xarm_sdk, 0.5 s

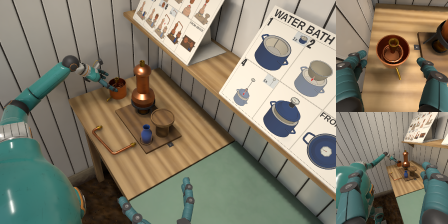R 311 -222 415, 21 98 -6, 97 -22 -10, 126, tips 0 -75 146, 12 74 147, -12 74 147. L 526 568 93, 69 -2 -72, -2 -100 0, 113, tips 0 65 146, 12 -63 146, -12 -65 147. Base. Camera 149 -467 966, 42 57 -71, 83 -55 5
right.set_servo_cartesian([310.7, -221.7, 415.0, -122.3, -83.0, 19.8])
right.set_gripper_position(850)
right.move_thumb(0.0, -74.9, 145.6)
right.move_index(11.5, 73.7, 146.7)
right.move_middle(-11.5, 73.7, 146.7)
left.set_servo_cartesian([526.3, 568.4, 92.5, 179.9, -44.0, -1.2])
left.set_gripper_position(759)
left.move_thumb(0.0, 65.4, 145.7)
left.move_index(11.5, -63.4, 146.5)
left.move_middle(-11.5, -65.2, 146.9)
base.move(0.0, 0.0, 0.0)

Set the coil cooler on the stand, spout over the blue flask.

right.set_servo_cartesian([310.9, -221.7, 414.9, -122.0, -83.0, 19.6])
right.move_index(11.5, 73.6, 146.8)
right.move_middle(-11.5, 73.6, 146.8)
left.set_servo_cartesian([556.0, 565.9, 61.4, 179.9, -43.9, -0.3])
left.set_gripper_position(705)
left.move_thumb(0.0, 60.4, 146.2)
left.move_index(11.5, -57.5, 146.9)
left.move_middle(-11.5, -61.3, 147.0)
base.move(-0.1, 0.0, 0.0)
